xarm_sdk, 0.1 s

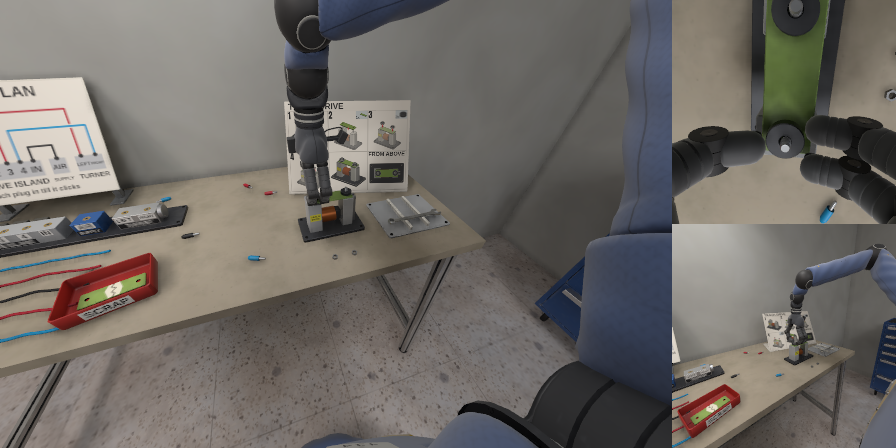R 631 -88 117, 6 1 -100, -100 -6 -6, 25, tips 0 -25 159, 15 24 160, -15 23 160. Base. Head -14 40. Camera 138 -25 433, 74 -18 -65, -24 -97 0
arm.set_servo_cartesian([631.3, -88.3, 116.6, -176.6, 0.3, -86.6])
arm.set_gripper_position(142)
arm.move_thumb(0.0, -24.6, 158.8)
arm.move_index(15.2, 23.8, 160.4)
arm.move_middle(-15.2, 23.0, 160.5)
base.move(0.0, 0.0, 0.0)
head.move(-14.1, 39.9)

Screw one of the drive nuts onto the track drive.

arm.set_servo_cartesian([614.7, -89.7, 145.4, -176.5, 0.3, -86.6])
arm.set_gripper_position(92)
arm.move_thumb(0.0, -19.9, 158.7)
arm.move_index(15.2, 18.8, 160.4)
arm.move_middle(-15.2, 18.1, 160.5)
base.move(0.1, 0.0, 0.0)
